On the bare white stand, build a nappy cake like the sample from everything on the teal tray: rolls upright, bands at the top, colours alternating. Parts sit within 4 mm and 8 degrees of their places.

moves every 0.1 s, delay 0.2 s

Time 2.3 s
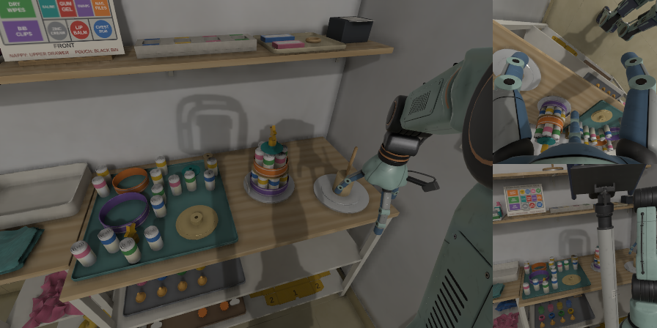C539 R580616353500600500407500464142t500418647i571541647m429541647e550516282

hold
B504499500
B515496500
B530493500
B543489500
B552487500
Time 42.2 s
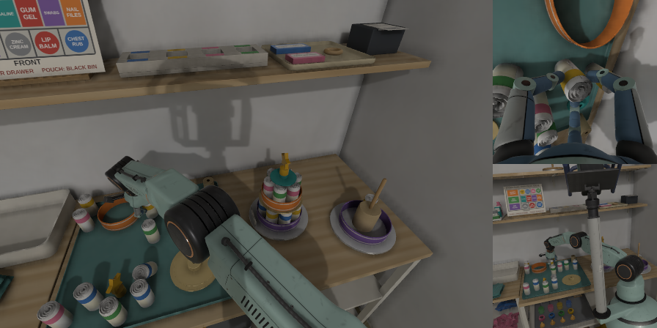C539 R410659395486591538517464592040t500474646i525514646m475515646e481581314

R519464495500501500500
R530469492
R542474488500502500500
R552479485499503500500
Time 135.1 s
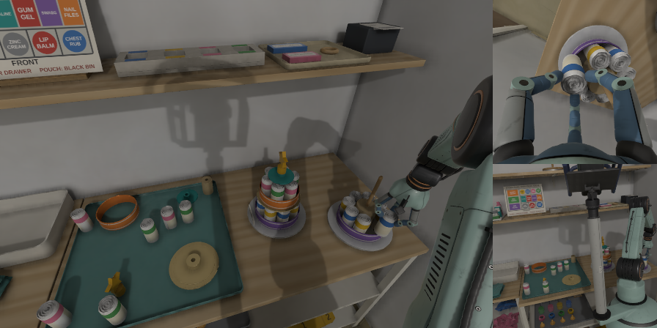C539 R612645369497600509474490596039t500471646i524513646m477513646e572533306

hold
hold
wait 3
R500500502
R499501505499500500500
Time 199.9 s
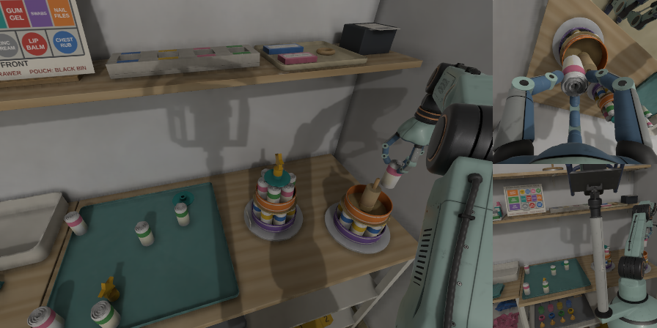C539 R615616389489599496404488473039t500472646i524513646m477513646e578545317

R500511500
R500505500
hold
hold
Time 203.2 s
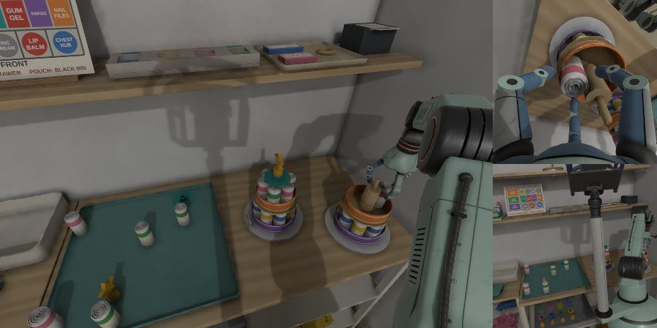C539 R614635388492600497404492473071t500456646i538522646m462522646e577546319

R500485500
R501476500
R499468499
R494462498500499500500
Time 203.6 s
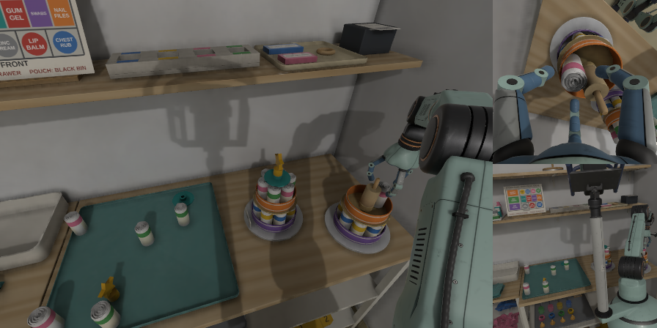C539 R614629388492600497404492473071t500456646i538522646m462522646e576545318

R486465495501498500500
R476473492501498500500
R463484487500497500500
R452494484500496499500
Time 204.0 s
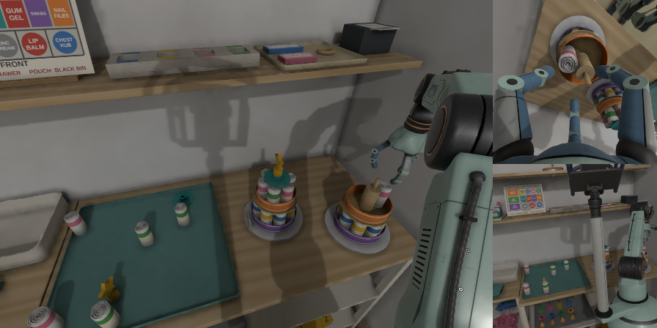C539 R608615386493600498405493471071t500456646i538522646m462522646e571538313

R445502481501495499500
R440507479501494500500
R438509478501494500500
R438509478501494500500
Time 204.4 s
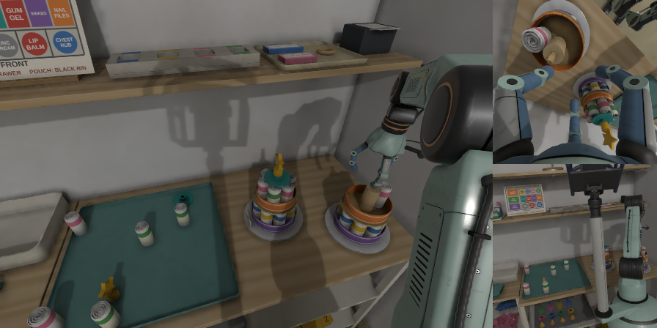C539 R585615378494600499407494464071t500456646i538522646m462522646e558527302

R438508478501494500500
R437509478502494500500
R438509479502495500500
R437509478501495500500
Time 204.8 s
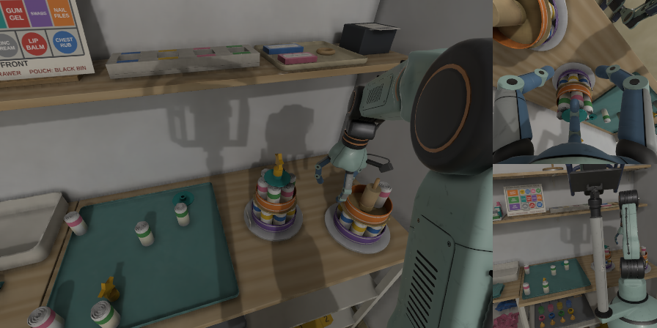C539 R558619369496600501411497455071t500456646i538522646m462522646e547520291

R437509478501494500500
R437509478501494501500
R438509478501494501500
R438509479501494501500
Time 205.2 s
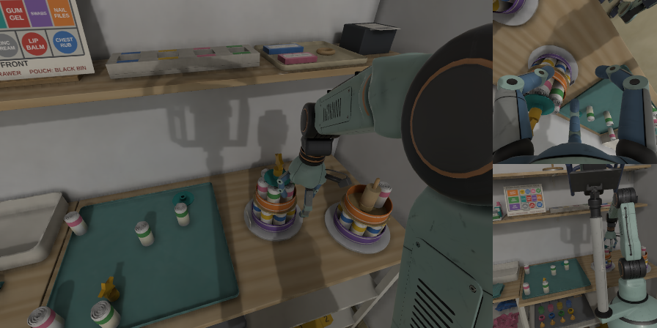C539 R530623359497600503415499448071t500456646i538522646m462522646e541517283

R437509479501495501500
R436509479501495500500
R436510478501494500500
R436510478501494501500
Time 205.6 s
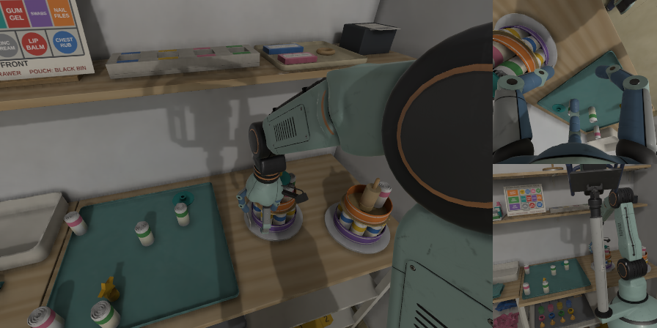C539 R504627350497600505419500441071t500456646i538522646m462522646e535517281

R436509478501494501500
R436509479501494501500
R435510479502494501500
R437510479502495501500
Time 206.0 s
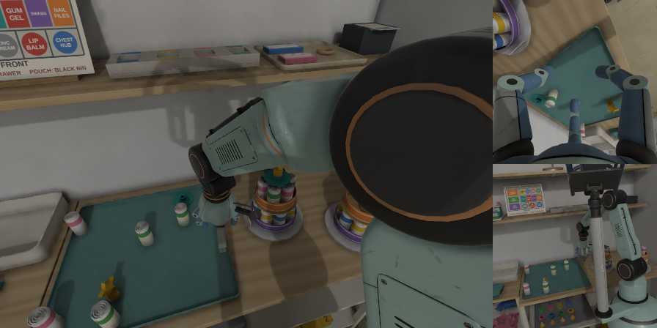C539 R476631340497600506425502434071t500456646i538522646m462522646e526519283

R437510478501495501500
R436510478501494501500
R436509479501494501500
R436510478501494501500
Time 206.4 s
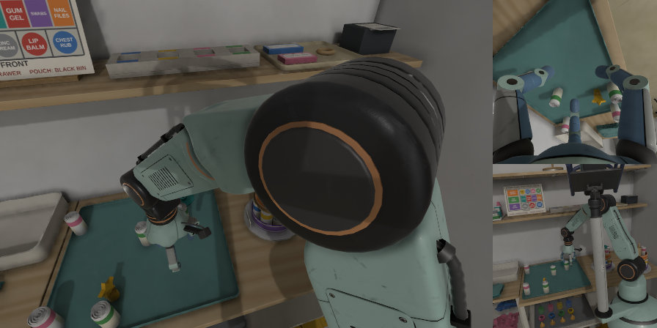C539 R449635331496600509431504428071t500456646i538522646m462522646e511525285

R437510478502494501500
R438510478502495501500
R437510478501495501500
R438510479501494501500
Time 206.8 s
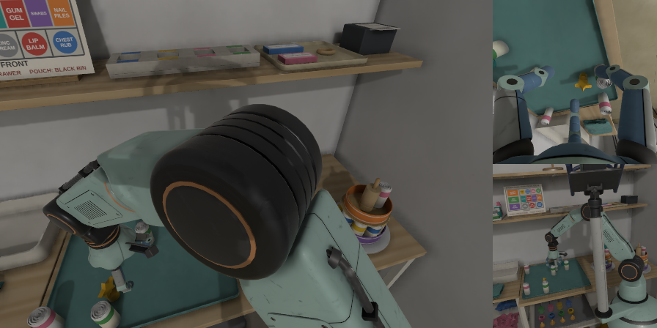C539 R421639321496599511437506422071t500456646i538522646m462522646e494535284

R437510479502494501500
R437510479502494501500
R442511480501495501500
R449513482501495501500
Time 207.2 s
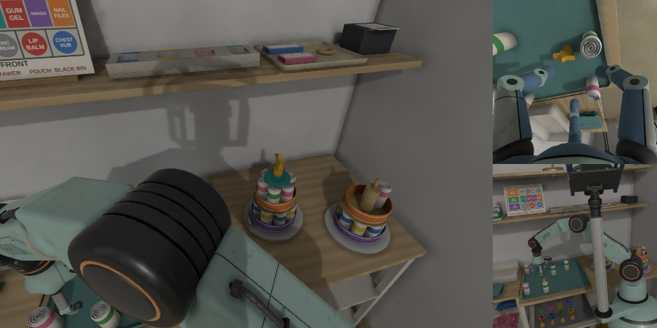C539 R394643312495599513444508417071t500456646i538522646m462522646e476552281

R460514486501496502500
R470514490501497502500
R481511494
R491509498
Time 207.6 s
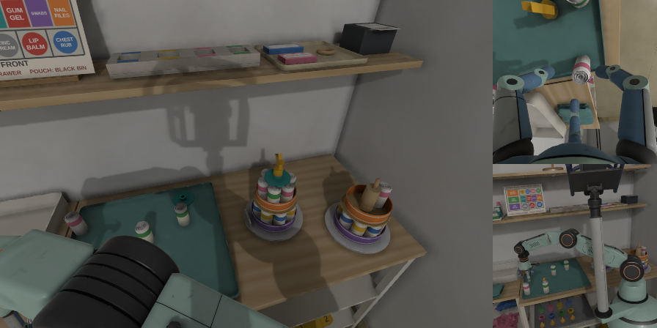C539 R376649306493599513449508414071t500456646i538522646m462522646e463572277

R497506500
hold
hold
hold
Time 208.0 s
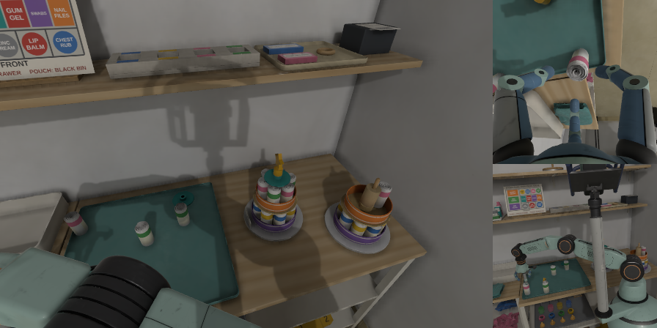C539 R373651305492599514449508414071t500456646i538522646m462522646e462576277

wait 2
R500505500t500505500i496498500m504498500
R499511500500500499500
R499518500i496498500m504498500
R499523500t500504500i496498500m504498500
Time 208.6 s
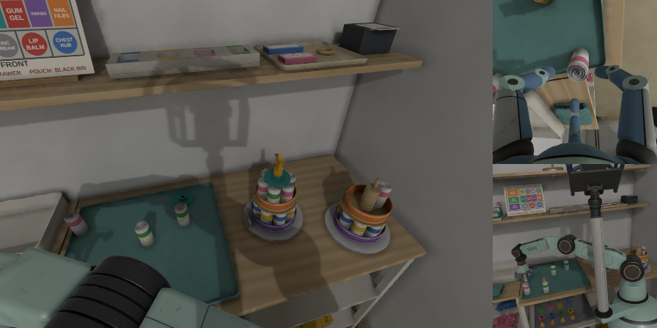C539 R373653305493599514449508414066t500460646i536520646m464520646e461577277

R500520500t500504500i496498500m504498500
R500515500t500504500i496498500m504498500
R500507500t500504500i496498500m504498500
Rt500504500i496498500m504498500
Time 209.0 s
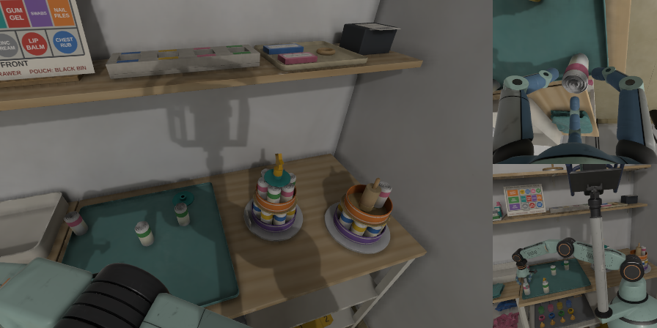C539 R373662305493599514449508414056t500464646i531518646m468518646e460581277

Rt500504500i496498500m504498500
Rt500504500i496498500m504498500
Rt500504500i497498500
Rt500504500i497498500m503498500
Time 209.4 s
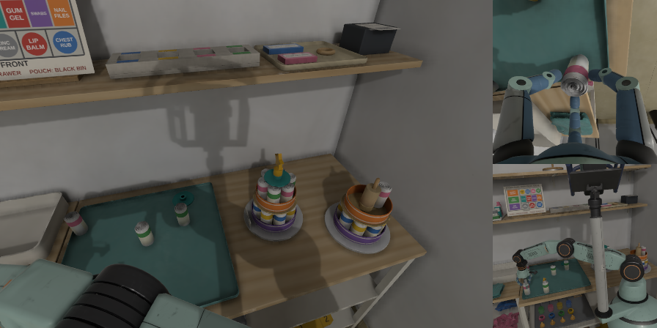C539 R373662305493599514449508414046t500469646i527516646m473516646e460581277

Rt500504500i497498500m503498500
R500499500t500499500i500499500m500499500
R500496500t500503499i495497498m505497498
R500491500t500507497i490494496m509495496
R500482500t500510496i488493495m512494495
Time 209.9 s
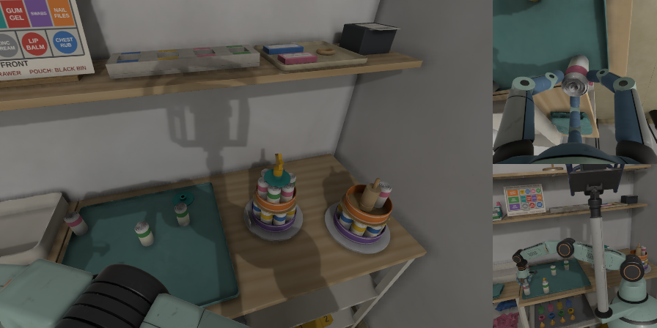C539 R373662305493599514449508414042t500471646i525514646m475514646e460581277

R501474500m511494496
R504466501
R508463503t500508498
R518466506500501500500
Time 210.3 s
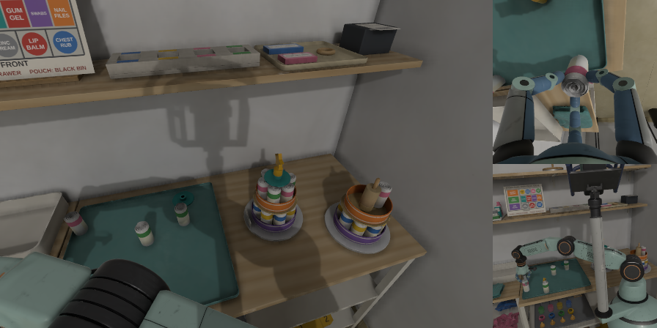C539 R374651305493599514449508414039t500473646i524514646m476514645e462576277

R529472509500503500500
R541478513500504500500
R550486515500505499500
R557491517500506499500
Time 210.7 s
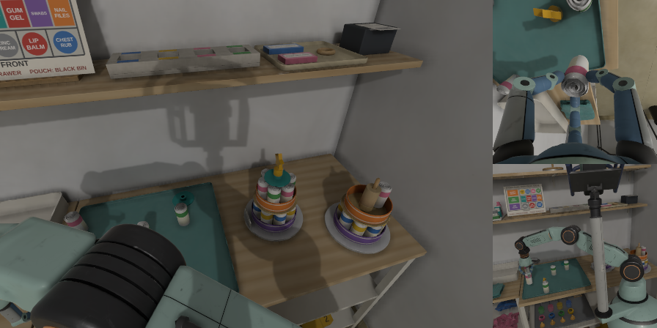C539 R386638309493599514446508416039t500473646i524514646m476514645e472556279

R560494518499506499500
R562495519499506499500
R562495519500506499500
R562495519500506499500
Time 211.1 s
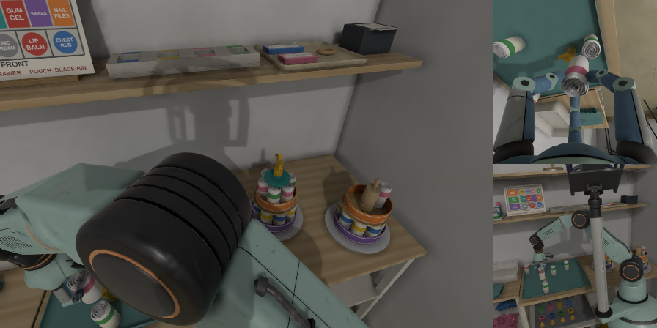C539 R412635317494599514439508421039t500473646i524514646m476514645e490537281

R562495519500506499500
R561495519500506499500
R562495519500506499500
R563495519500506499500
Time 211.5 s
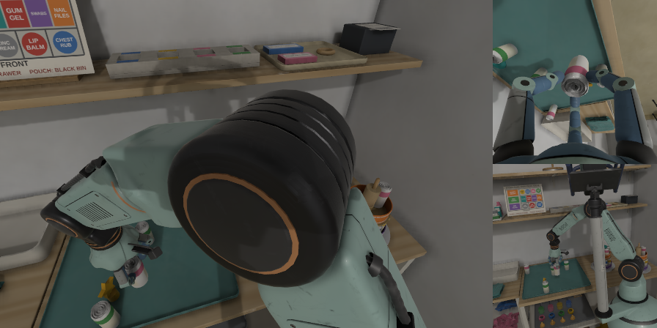C539 R438633325495599515432508427039t500473646i524514646m476514645e507526282

R563494519500506499500
R561494519500506499500
R562495520500506499500
R562495520500506499500
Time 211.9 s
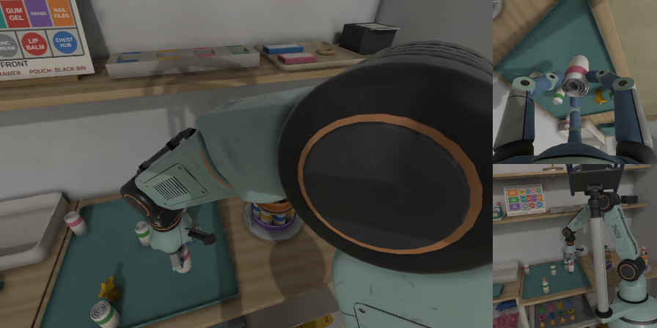C539 R466631333496599515426507433039t500473646i524514646m476514645e524519279

R562495519500507499500
R561495519500507499500
R561494520500506498500
R562494520500506498500
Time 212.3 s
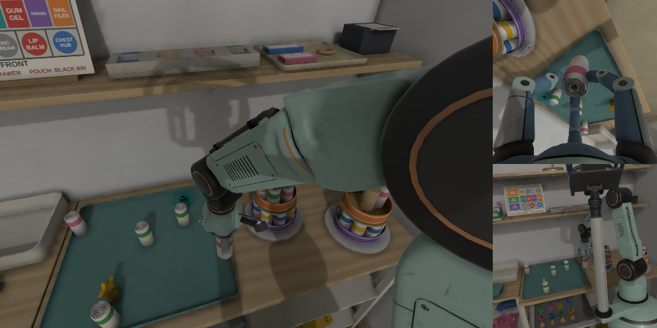C539 R493629341497599515420507441039t500473646i524514646m476514645e535515274

R563495520500506499500t500509497m509493497
R563495520500506499500
R563494520500506499500
R563494521500506499500
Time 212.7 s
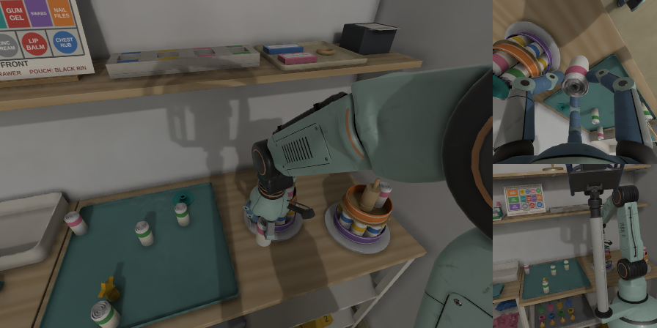C539 R520626348499599515415507448039t500473646i524514646m475514646e540514272

R563495521500506499500
R562495520500506498500
R563495520500506498500
R563495521500506499500
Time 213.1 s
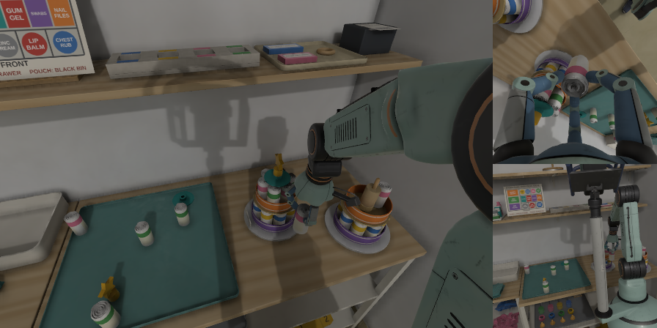C539 R547624356500599515411507456039t500473646i524514646m475514646e543514275

R564495521500506499500
R563495520501506499500
R562495520500506499500m511494496
R556498518500506499500
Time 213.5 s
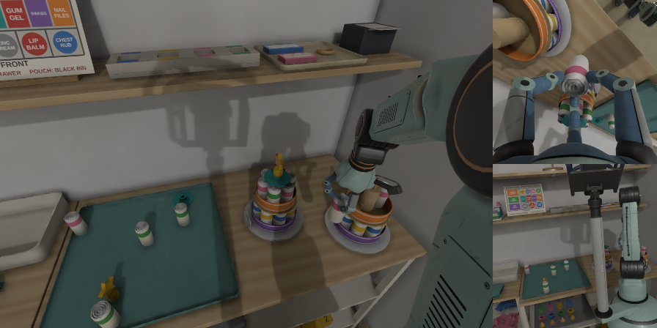C539 R574622364502599515407507464039t500473646i524514646m475514646e549517284

R550501517500505499500
R539503513500504499500
R527504509501503499500
R515504505
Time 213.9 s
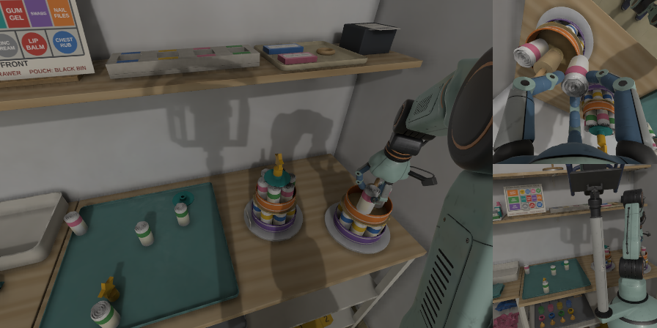C539 R595622371503599514405507471039t500473646i524514646m476514646e558522293

R507504503
hold
hold
R500500500
